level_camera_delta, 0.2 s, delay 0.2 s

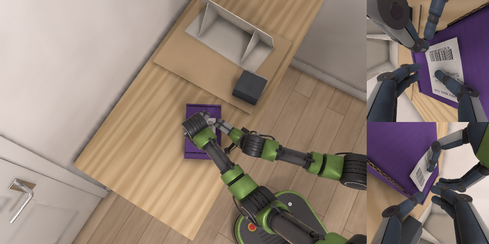R 147 1229 423, -61 45 65, -49 -86 14, 12, tips 0 -15 146, 12 14 146, -12 14 146. L 80 1239 444, 29 72 63, -31 69 -65, 28, tips 0 22 145, 12 -23 147, -12 -23 146. Base. Camera 2144, 0 94 33, 100 0 0

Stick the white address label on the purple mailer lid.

R507501501500500500501t500500500i500500500m500500500 L501507500500500499520t500520503i500500500m500500500 B500500500
